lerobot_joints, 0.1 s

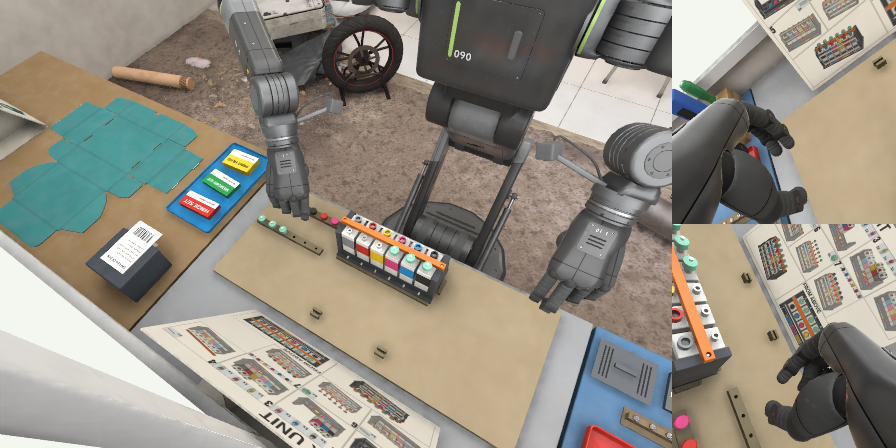R joints 112 56 -122 114 80 -36 25, 462 -184 155, 0 1 -100, 78 63 1, 10, tips 15 29 124, 15 65 125, 6 43 72, -10 41 64, -21 39 58. L joints 114 68 -112 130 62 -67 68, 421 257 203, 0 0 -100, -100 1 0, 40, tips 15 -19 124, 24 -74 125, 6 -74 125, -10 -41 66, -22 -39 59. Torso joints 323. Base. Camera 787 156 772, -44 -35 -83, -53 84 -8
{"right_j1.pos": 111.5, "right_j2.pos": 56.0, "right_j3.pos": -122.1, "right_j4.pos": 114.0, "right_j5.pos": 79.6, "right_j6.pos": -36.3, "right_j7.pos": 24.5, "right_grip.pos": 10, "right_thumb_x.pos": 14.8, "right_thumb_y.pos": 29.4, "right_thumb_z.pos": 124.0, "right_index_x.pos": 15.2, "right_index_y.pos": 64.9, "right_index_z.pos": 125.4, "right_middle_x.pos": 6.0, "right_middle_y.pos": 43.2, "right_middle_z.pos": 71.8, "right_ring_x.pos": -9.7, "right_ring_y.pos": 40.6, "right_ring_z.pos": 64.1, "right_little_x.pos": -21.5, "right_little_y.pos": 39.3, "right_little_z.pos": 58.1, "left_j1.pos": 113.8, "left_j2.pos": 68.4, "left_j3.pos": -112.4, "left_j4.pos": 129.6, "left_j5.pos": 61.6, "left_j6.pos": -66.8, "left_j7.pos": 67.8, "left_grip.pos": 42, "left_thumb_x.pos": 14.8, "left_thumb_y.pos": -19.0, "left_thumb_z.pos": 124.4, "left_index_x.pos": 23.7, "left_index_y.pos": -73.9, "left_index_z.pos": 125.4, "left_middle_x.pos": 6.2, "left_middle_y.pos": -74.4, "left_middle_z.pos": 125.1, "left_ring_x.pos": -9.6, "left_ring_y.pos": -40.5, "left_ring_z.pos": 66.1, "left_little_x.pos": -21.5, "left_little_y.pos": -39.2, "left_little_z.pos": 59.3, "t1.pos": 323.4, "forward.pos": 0.0, "left.pos": 0.0, "turn_left.pos": 0.0}

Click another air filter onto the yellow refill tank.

{"right_j1.pos": 112.5, "right_j2.pos": 61.5, "right_j3.pos": -124.1, "right_j4.pos": 115.2, "right_j5.pos": 69.4, "right_j6.pos": -40.1, "right_j7.pos": 39.0, "right_grip.pos": 10, "right_thumb_x.pos": 15.0, "right_thumb_y.pos": 29.5, "right_thumb_z.pos": 124.0, "right_index_x.pos": 14.8, "right_index_y.pos": 64.4, "right_index_z.pos": 125.3, "right_middle_x.pos": 6.4, "right_middle_y.pos": 43.3, "right_middle_z.pos": 73.2, "right_ring_x.pos": -9.7, "right_ring_y.pos": 40.6, "right_ring_z.pos": 65.7, "right_little_x.pos": -21.5, "right_little_y.pos": 39.3, "right_little_z.pos": 59.6, "left_j1.pos": 113.9, "left_j2.pos": 68.4, "left_j3.pos": -112.3, "left_j4.pos": 129.7, "left_j5.pos": 61.7, "left_j6.pos": -66.9, "left_j7.pos": 67.7, "left_grip.pos": 42, "left_thumb_x.pos": 14.9, "left_thumb_y.pos": -19.1, "left_thumb_z.pos": 124.0, "left_index_x.pos": 23.6, "left_index_y.pos": -74.0, "left_index_z.pos": 125.4, "left_middle_x.pos": 6.2, "left_middle_y.pos": -74.5, "left_middle_z.pos": 125.1, "left_ring_x.pos": -9.6, "left_ring_y.pos": -40.6, "left_ring_z.pos": 65.4, "left_little_x.pos": -21.3, "left_little_y.pos": -39.5, "left_little_z.pos": 59.5, "t1.pos": 322.7, "forward.pos": 0.0, "left.pos": -0.2, "turn_left.pos": 0.0}
